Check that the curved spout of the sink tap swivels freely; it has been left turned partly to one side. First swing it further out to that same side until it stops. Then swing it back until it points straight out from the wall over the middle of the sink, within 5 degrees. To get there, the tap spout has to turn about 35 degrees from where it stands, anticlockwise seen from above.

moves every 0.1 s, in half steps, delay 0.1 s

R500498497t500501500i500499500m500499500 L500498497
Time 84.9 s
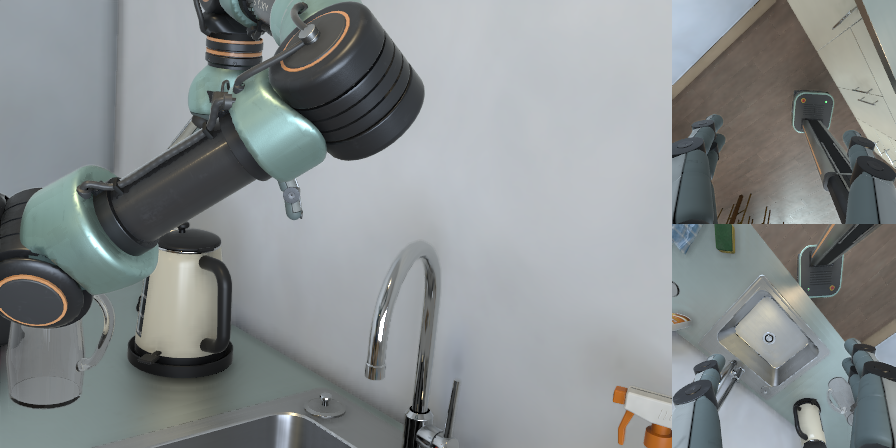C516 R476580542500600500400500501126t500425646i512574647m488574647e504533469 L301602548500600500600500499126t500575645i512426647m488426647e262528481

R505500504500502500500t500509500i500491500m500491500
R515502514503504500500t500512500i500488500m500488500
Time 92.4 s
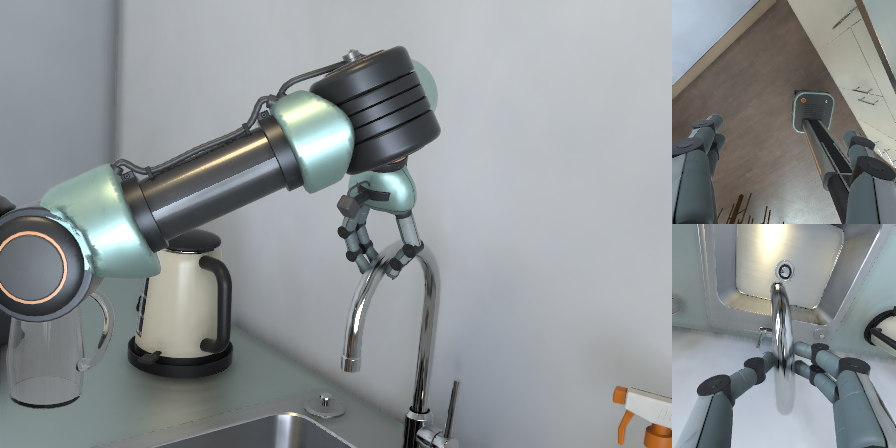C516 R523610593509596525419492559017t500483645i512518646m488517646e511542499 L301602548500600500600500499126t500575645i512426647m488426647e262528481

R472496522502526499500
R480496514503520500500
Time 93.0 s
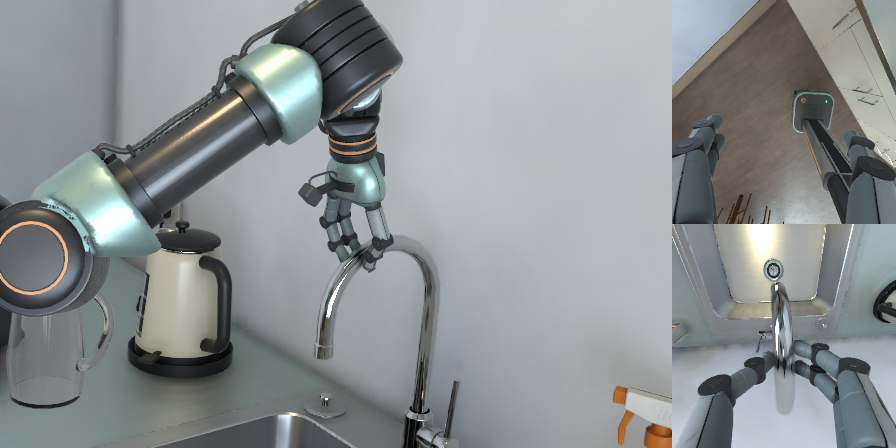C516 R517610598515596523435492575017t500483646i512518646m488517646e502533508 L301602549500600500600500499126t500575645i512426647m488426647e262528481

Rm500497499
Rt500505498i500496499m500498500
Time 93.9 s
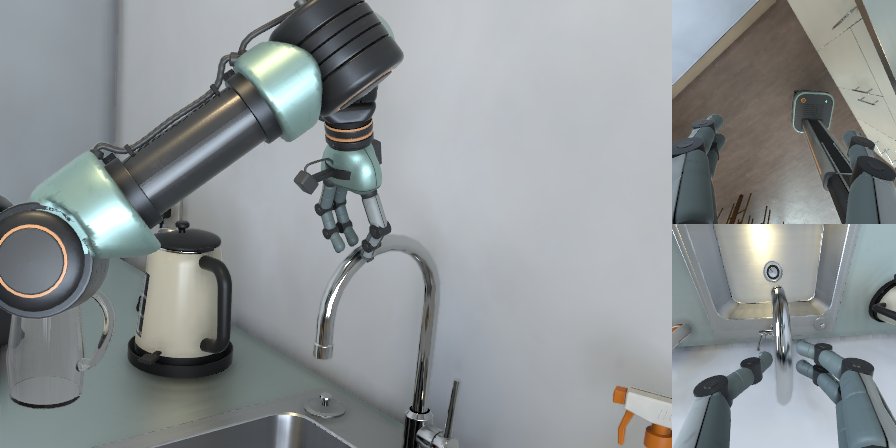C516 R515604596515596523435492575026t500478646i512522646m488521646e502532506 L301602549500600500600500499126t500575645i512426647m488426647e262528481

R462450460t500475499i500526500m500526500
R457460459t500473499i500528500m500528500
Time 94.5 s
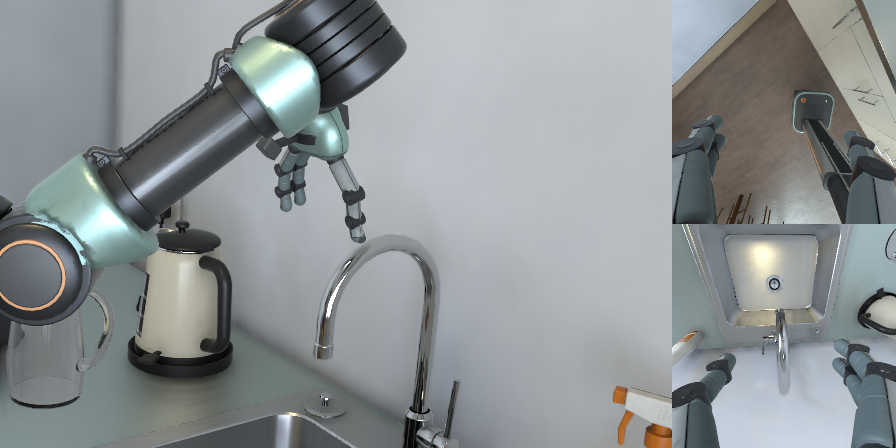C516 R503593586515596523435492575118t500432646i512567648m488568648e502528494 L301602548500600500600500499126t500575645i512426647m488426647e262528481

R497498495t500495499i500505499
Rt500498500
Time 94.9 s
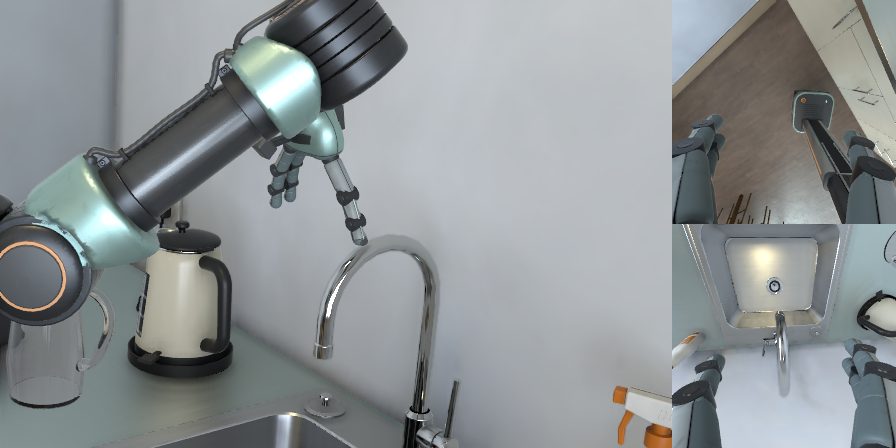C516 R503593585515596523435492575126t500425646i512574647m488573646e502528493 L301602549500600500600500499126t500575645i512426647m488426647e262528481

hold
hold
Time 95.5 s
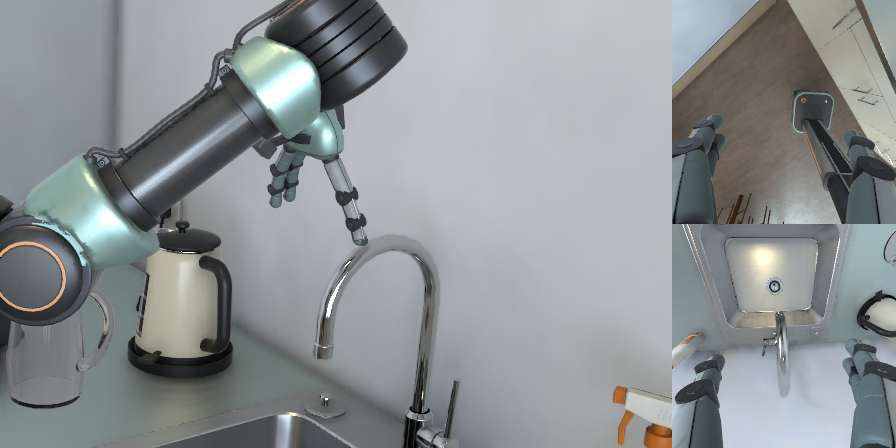C516 R502593585515596523435492575126t500424646i512574646m488574646e502528493 L301602548500600500600500499126t500575645i512426647m488426647e262528481

hold
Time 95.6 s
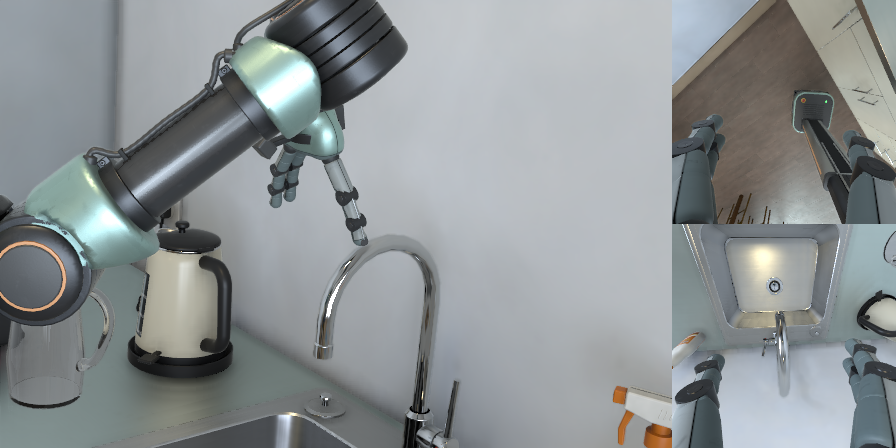C516 R503593585515596523435492575126t500424646i512574646m488574647e502528493 L301602548500600500600500499126t500575645i512426647m488426647e262528481

hold
hold
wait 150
done
